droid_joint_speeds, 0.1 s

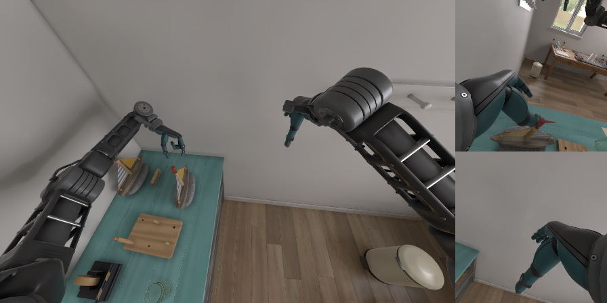R joints 87 26 -65 95 -124 85 -124, 608 -22 531, 9 12 -99, 98 15 10, 96, tips 15 -12 123, 21 106 124, 4 106 125, -13 107 122. L joints 53 50 -42 53 113 -104 -36, 511 389 306, -63 -38 -68, -59 80 9, 28, tips 15 -17 124, 15 -77 126, 6 -43 74, -10 -40 66. Torso joints 599. Base. Camera 229 27 855, 56 22 -80, 37 -93 0

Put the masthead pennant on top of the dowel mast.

[0.00, 0.00, 0.00, 0.00, 0.00, 0.00, 0.00, 0.00, 0.000, 0.000, 0.000, 0.000, 0.000, 0.000, 0.000, 0.000, 0.000, 0.000, 0.000, 0.000, 0.11, -0.06, 0.02, 0.05, -0.02, -0.02, 0.16, 0.70, 0.000, 0.000, 0.000, 0.000, 0.000, 0.000, 0.000, 0.000, 0.000, 0.000, 0.000, 0.000, 0.000, 0.000, 0.000, 0.00]
